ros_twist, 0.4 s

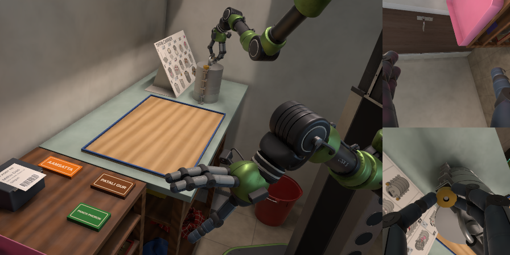R 183 -862 208, 0 1 -100, -50 86 1, 20, tips 0 -21 143, 12 15 146, -12 17 146. L 565 316 294, 92 19 -34, -33 -6 -94, 126, tips 0 75 145, 12 -74 147, -12 -74 147. Base. Camera 672 671 663, -22 -84 -49, -97 19 12

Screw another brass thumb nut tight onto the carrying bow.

right_twist: {linear: {x: 0.000, y: 0.002, z: -0.003}, angular: {x: 0.02, y: -0.01, z: 1.43}}
right_gripper: {position: 0.024}
right_thumb: {thumb_x: 0.000, thumb_y: -0.026, thumb_z: 0.005}
right_index: {index_x: 0.000, index_y: 0.022, index_z: 0.006}
right_middle: {middle_x: 0.000, middle_y: 0.023, middle_z: 0.005}
left_twist: {linear: {x: 0.000, y: 0.000, z: 0.000}, angular: {x: 0.00, y: 0.00, z: 0.00}}
left_gripper: {position: 0.126}
left_thumb: {thumb_x: 0.000, thumb_y: 0.000, thumb_z: 0.000}
left_index: {index_x: 0.000, index_y: 0.000, index_z: 0.000}
left_middle: {middle_x: 0.000, middle_y: 0.000, middle_z: 0.000}
cmd_vel: {linear: {x: 0.000, y: 0.000}, angular: {z: 0.000}}
